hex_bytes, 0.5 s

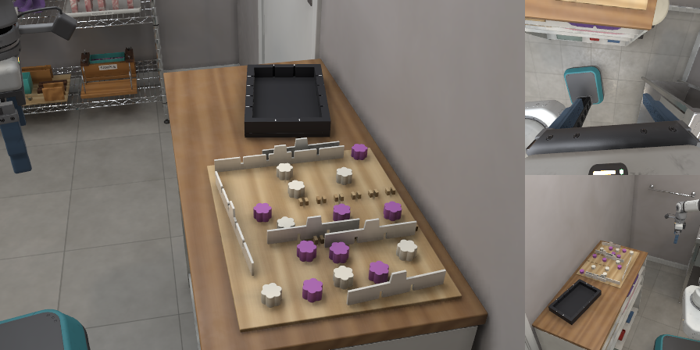R -323 412 674, 0 100 0, 36 0 -93, 110. Base. Camera 723, -1 57 82, 100 1 0

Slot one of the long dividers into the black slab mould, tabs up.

7FC8007FC800800800000BF77D5753
